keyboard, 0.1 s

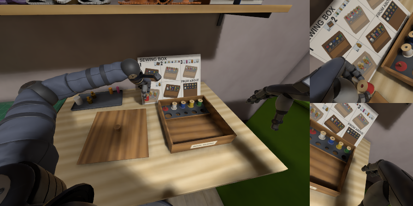R 363 274 257, 0 100 0, 0 0 100, 96, tips 15 -12 123, 21 106 124, 4 106 125, -13 107 122, -28 104 102. L -46 376 486, -1 100 -1, -31 -1 -95, 14, tips 15 -26 124, 16 -65 126, 7 -45 63, -10 -43 56, -22 -42 51. Base. Head 20 42. Camera 1311, 0 67 74, 100 0 0

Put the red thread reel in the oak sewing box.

L> d21 f1 w1 e4 x14
